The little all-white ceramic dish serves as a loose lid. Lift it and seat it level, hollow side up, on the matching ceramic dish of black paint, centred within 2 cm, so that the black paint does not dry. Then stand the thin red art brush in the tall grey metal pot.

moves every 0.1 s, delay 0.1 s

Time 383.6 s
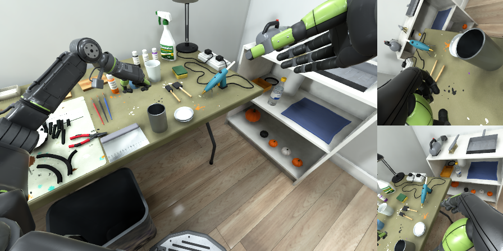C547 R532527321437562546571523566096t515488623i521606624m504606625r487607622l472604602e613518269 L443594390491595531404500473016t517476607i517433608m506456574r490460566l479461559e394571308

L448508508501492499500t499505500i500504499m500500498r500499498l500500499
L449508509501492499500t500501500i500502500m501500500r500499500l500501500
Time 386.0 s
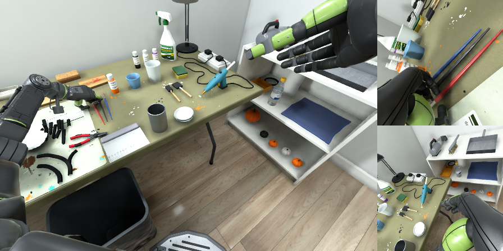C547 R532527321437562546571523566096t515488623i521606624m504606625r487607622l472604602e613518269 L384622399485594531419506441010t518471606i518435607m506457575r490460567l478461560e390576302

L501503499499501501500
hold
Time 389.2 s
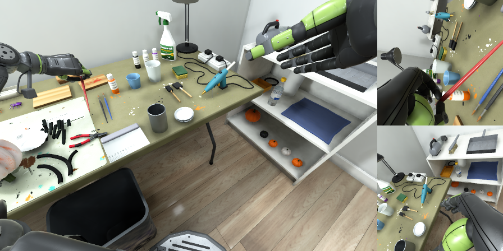C547 R532527321437562546571523566096t515488623i521606624m504606625r487607622l472604602e614519269 L393581396491577563407516468000t517464606i519445607m506456568r490458560l478459554e379567290

L517464494515511502500
L522466493515511502500
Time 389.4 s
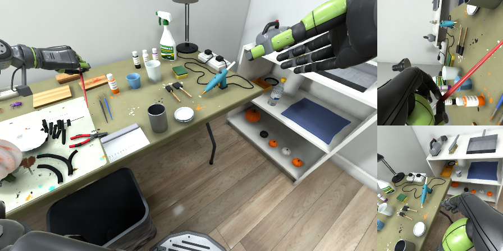C547 R532527321437562546571523566096t515488623i521606624m504606625r487607622l472604602e614519269 L397573396496569572404517477000t517464606i519445607m506456568r490458560l478459554e378566289

L527470492515510502500
L534475491514510502500
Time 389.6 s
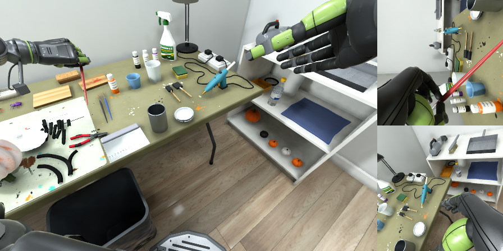C547 R532527321437562546571523566096t515488623i521606624m504606625r487607622l472604602e614518269 L402566395500561580402518487000t517464606i519445607m506456568r490458560l478459554e377566287

L539480491514510502500
L542486490513509502500e499504497
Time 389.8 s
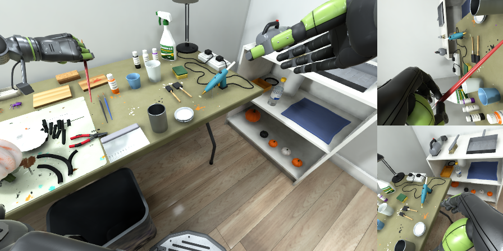C547 R532527321437562546571523566096t515488623i521606624m504606625r487607622l472604602e614518269 L410561393505552585401517496000t517464606i519445607m506456568r490458560l478459554e376567286

L543492490511508501500e499503497
L543495490510508501500
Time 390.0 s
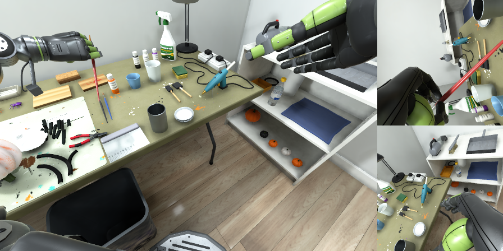C547 R532527321437562546571523566096t515488623i521606624m504606625r487607622l472604602e614518269 L419558391510544589401515504000t517464606i519445607m506456568r490458560l478459554e376567285

L544496490510507501500
L544497490509507501500
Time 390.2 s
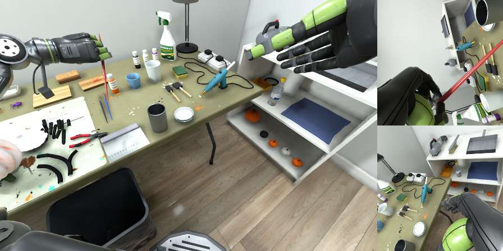C547 R532527321437562546571523566096t515488623i521606624m504606625r487607622l472604602e614518269 L428557389515537592401514510000t517464606i519445607m506456568r490458560l478459554e376568285

L543497490509507502500
L544497490510507502500
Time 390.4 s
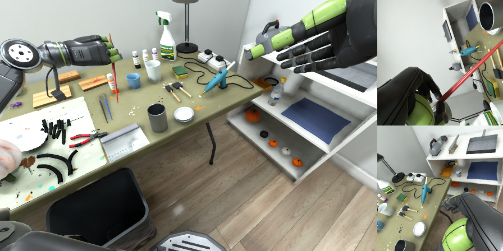C547 R532527321437562546571523566096t515488623i521606624m504606625r487607622l472604602e614518269 L438556387519531593402512516000t517464606i519445607m506456568r490458560l478459554e377571286

L544497490510507501500
L543497490509507501500e510510511
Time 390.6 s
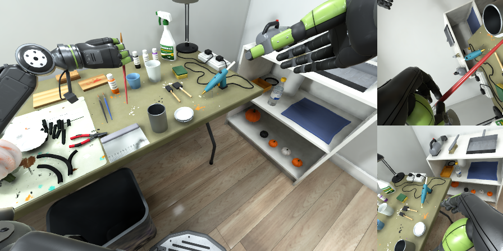C547 R532527321437562546571523566096t515488623i521606624m504606625r487607622l472604602e613518269 L447556386523525594403509522000t517464606i519445607m506456568r490458560l478459554e379573288

L543497490509507501500
L542497491509506501500
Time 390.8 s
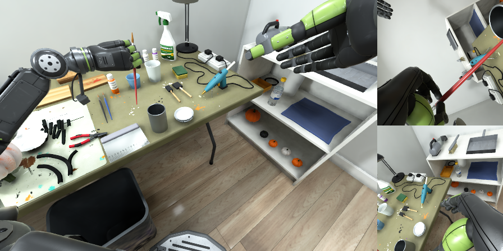C547 R532527321437562546571523566096t515488623i521606624m504606625r487607622l472604602e613518269 L456555384528519594404506527000t517464606i519445607m506456568r490458560l478459554e381576290

L539498491508506501500
L531497492507505501500
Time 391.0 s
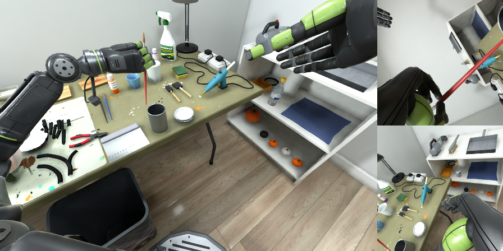C547 R532527321437562546571523566096t515488623i521606624m504606625r487607622l472604602e613518269 L466554382532513594405504532000t517464606i519445607m506456568r490458560l478459554e384578293

L522498494505504501500
L512498497
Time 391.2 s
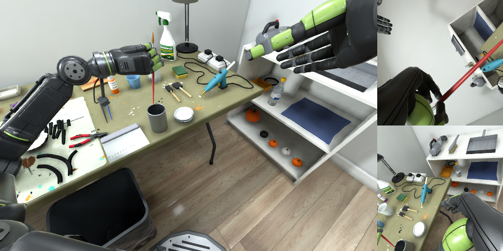C547 R532527321437562546571523566096t515488623i521606624m504606625r487607622l472604602e613518269 L472554381535509593406501535000t517464606i519445607m506456568r490458560l478459554e387580296

L504499499501501500500
hold
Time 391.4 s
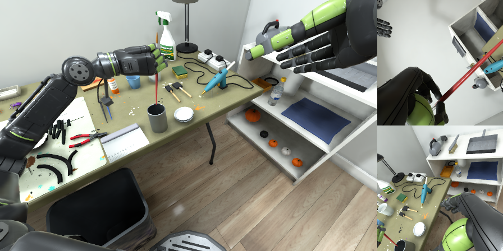C547 R532527321437562546571523566096t515488623i521606624m504606625r487607622l472604602e613518269 L474554380536508593407501536000t517464606i519445607m506456568r490458560l478459554e388581297

hold
L499507498
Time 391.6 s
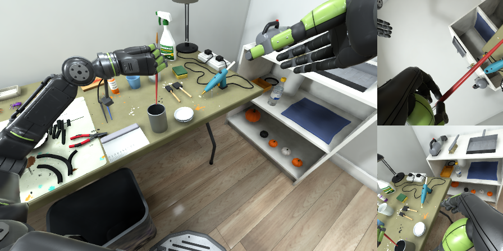C547 R532527321437562546571523566096t515488623i521606624m504606625r487607622l472604602e613518269 L474554380536507593407501536000t517464606i519445607m506456568r490458560l478459554e388582297

L499517498
L498526498
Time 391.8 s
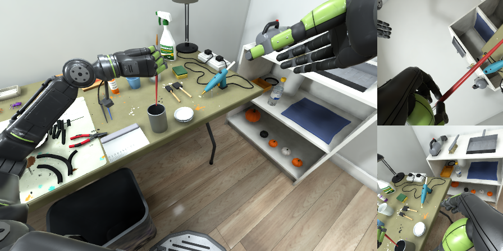C547 R532527321437562546571523566096t515488623i521606624m504606625r487607622l472604602e613518269 L473556380536507593407501536000t517464606i519445607m506456568r490458560l478459554e388582296

L497531497
L497534495e496511485
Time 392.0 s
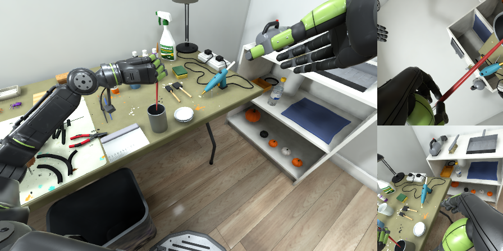C547 R532527321437562546571523566096t515488623i521606624m504606625r487607622l472604602e613518269 L473563380536507593407501536000t517464606i519445607m506456568r490458560l478459554e388584294

L498535494
L499535494
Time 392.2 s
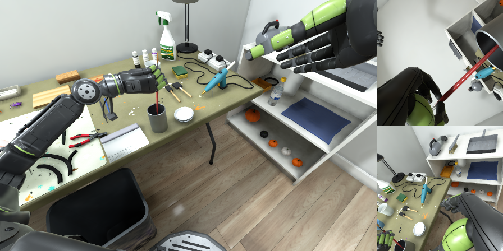C547 R532527321437562546571523566096t515488623i521606624m504606625r487607622l472604602e613518269 L472570379536507593407501536000t517464606i519445607m506456568r490458560l478459554e387587291

L499533494
L499525496
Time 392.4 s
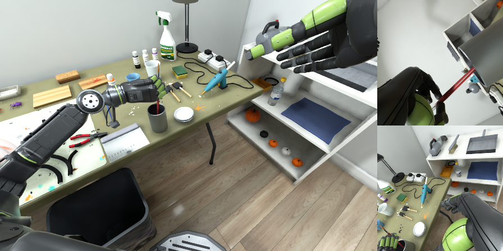C547 R532527321437562546571523566096t515488623i521606624m504606625r487607622l472604602e613518269 L472578378536507593407501536000t517464606i519445607m506456568r490458560l478459554e387591287

L500517498
L501508499
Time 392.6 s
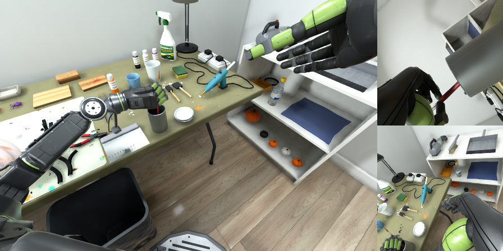C547 R532527321437562546571523566096t515488623i521606624m504606625r487607622l472604602e613518269 L472583377536507593407501536000t517464606i519445607m506456568r490458560l478459554e388594285

hold
hold
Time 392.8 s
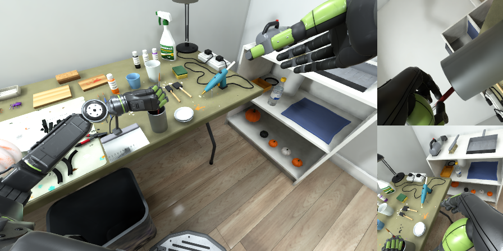C547 R532527321437562546571523566096t515488623i521606624m504606625r487607622l472604602e613518269 L472585377536507593407501536000t517464606i519445607m506456568r490458560l478459554e389596284

Lt501499500r500500501
Li500501500r500500501
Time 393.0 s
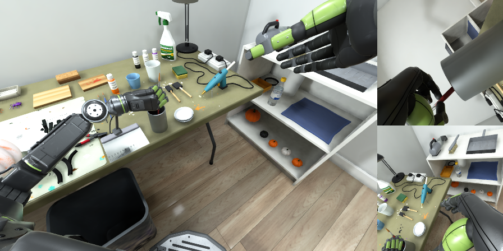C547 R532527321437562546571523566096t515488623i521606624m504606625r487607622l472604602e613518269 L472585377536507593407501536000t517464606i519445607m506456568r490458560l478459554e388596284

Lt500501500i500499500r500500499
Lt500504501i500497500r500500499
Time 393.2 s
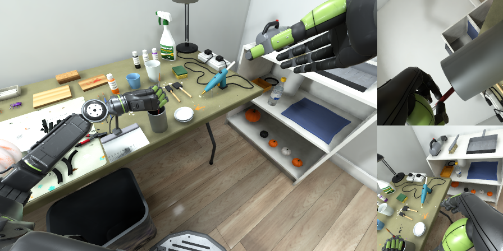C547 R532527321437562546571523566096t515488623i521606624m504606625r487607622l472604602e613518269 L472585377536507593407500536000t518464606i519445608m506456568r490458560l478460555e388596284

L500499499t499510500i498489500m500500502r500501501l500500501
Lt499515501i498481500r500500502l500500502
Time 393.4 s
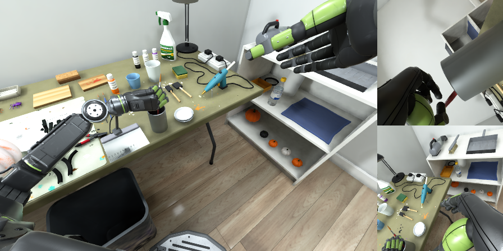C547 R532527321437562546571523566096t515488623i521606624m504606625r487607622l472604602e613518269 L472585377536507593407500536002t517467606i519443607m506456568r490458559l478460554e388596284

Li498484500m500499503r499500503
Lm500500504r499500503l500500502
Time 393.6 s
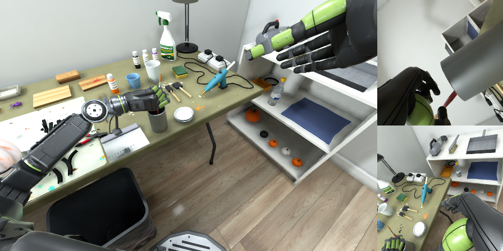C547 R532527321437562546571523566096t515488623i521606624m504606625r487607622l472604602e613518269 L472585377536507593407500536017t517476607i517431608m506456569r490459561l478460556e388596284

Lt500503500m500500504r500500502
Lr500500502l500500502
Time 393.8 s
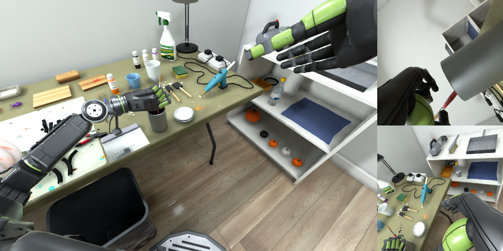C547 R532527321437562546571523566096t515488623i521606624m504606625r487607622l472604602e613518269 L472585377536507593407500536024t517480607i517426608m506456572r490459563l478460557e388596284

Lr500500502
Lm500500501
Ll501501501
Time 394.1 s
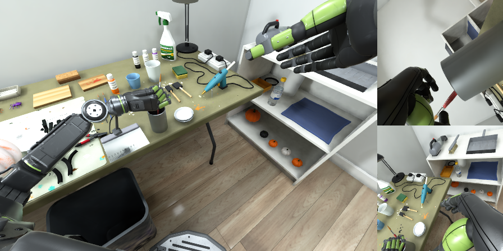C547 R532527321437562546571523566096t515488623i521606624m504606625r487607622l472604602e613518269 L472585377536507593407500536025t517481607i517426608m506456574r490459565l478460558e388596284

Lr500501501
L500499499
L498496494
L496491487
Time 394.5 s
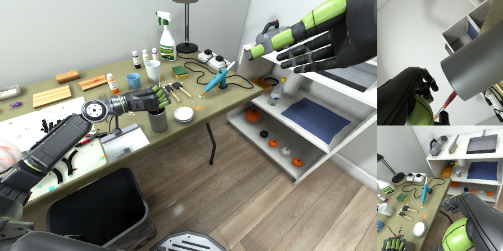C547 R532527321437562546571523566096t515488623i521606624m504606625r487607622l472604602e613518269 L472585377536507593407501536025t517481607i517426608m506456574r490460566l479461559e388596284

L493486480
L491483475e478477484
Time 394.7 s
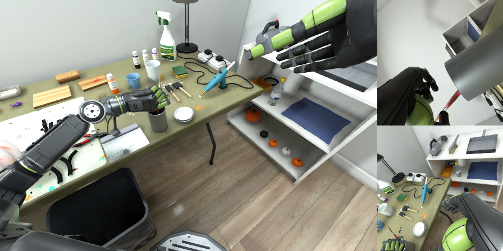C547 R532527321437562546571523566096t515488623i521606624m504606625r487607622l472604602e613518269 L471583375536507593407500536025t517481607i517426608m506456574r490460566l479461559e386594282

L491479472e475471482
L491476469e476467480
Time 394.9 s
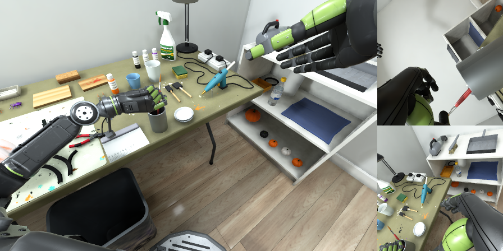C547 R532527321437562546571523566096t515488623i521606624m504606625r487607622l472604602e613518269 L469580370536507593407500536025t517481607i517426608m506456574r490460566l479461559e382589279

L492476470e479468480
L493478473500500500500e483472480
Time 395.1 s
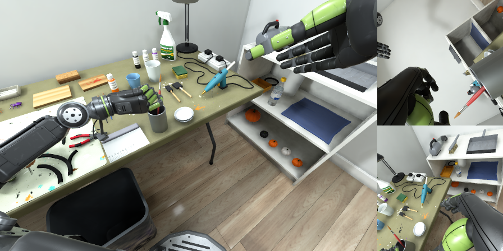C547 R532527321437562546571523566096t515488623i521606624m504606625r487607622l472604602e613518269 L467575363536507593407500536025t517481607i517426608m506456574r490460566l479461559e376582274

L496484480e489481485
L498489487e493488489
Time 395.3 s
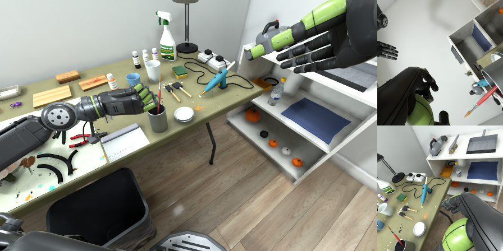C547 R532527321437562546571523566096t515488623i521606624m504606625r487607622l472604602e613518269 L465570357536508593407501536025t517481607i517426608m506456574r490460566l479461559e372575270

L499494493e498496494
L500497498e500500498
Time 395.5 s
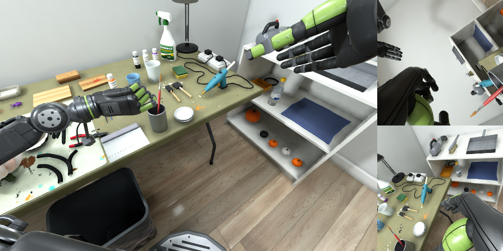C547 R532527321437562546571523566096t515488623i521606624m504606625r487607622l472604602e613518269 L464568354536508593407500536025t517481607i517426608m506456574r490460566l479461559e371572268

Le500502500
hold
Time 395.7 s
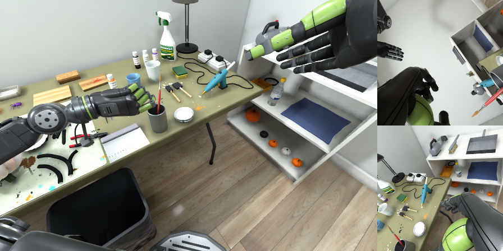C547 R532527321437562546571523566096t515488623i521606624m504606625r487607622l472604602e613518269 L464568353536507593407500536025t517481607i517426608m506456574r490460566l479461559e371573267

hold
hold
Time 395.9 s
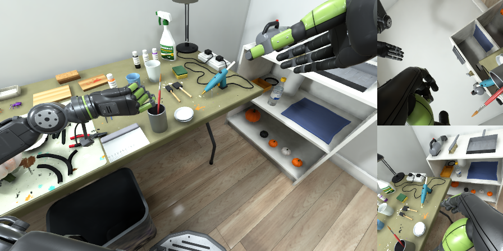C547 R532527321437562546571523566096t515488623i521606624m504606625r487607622l472604602e613518269 L464567353536507593407501536025t517481607i517426608m506456574r490460566l479461559e371573267

hold
hold
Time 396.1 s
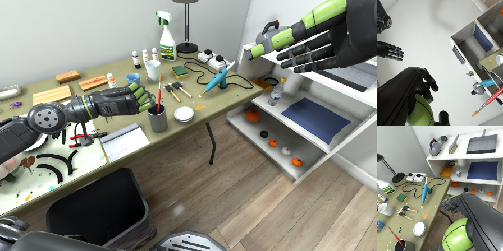C547 R532527321437562546571523566096t515488623i521606624m504606625r487607622l472604602e613518269 L464567354536507593407500536025t517481607i517426608m506456574r490460566l479461559e371573267

hold
hold
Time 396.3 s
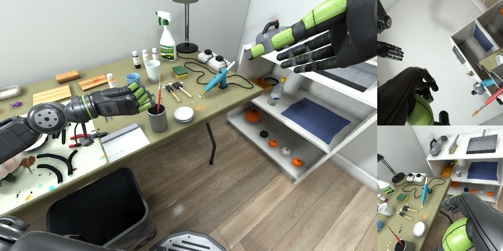C547 R532527321437562546571523566096t515488623i521606624m504606625r487607622l472604602e613518269 L464567354536507593407500536025t517481607i517426608m506456574r490460566l479461559e371573267

hold
hold
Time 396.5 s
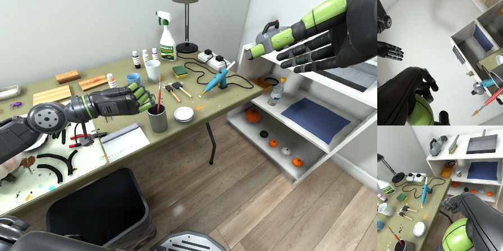C547 R532527321437562546571523566096t515488623i521606624m504606625r487607622l472604602e613518269 L464567354536507593407500536025t517481607i517426608m506456574r490460566l479461559e371573267

hold
hold
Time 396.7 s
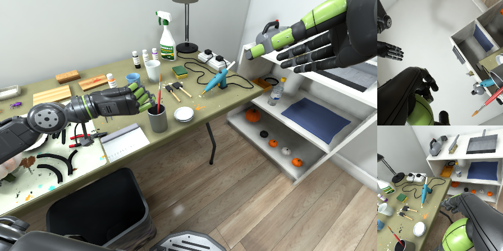C547 R532527321437562546571523566096t515488623i521606624m504606625r487607622l472604602e613518269 L464567354536507593407500536025t517481607i517426608m506456574r490460566l479461559e371573267

done
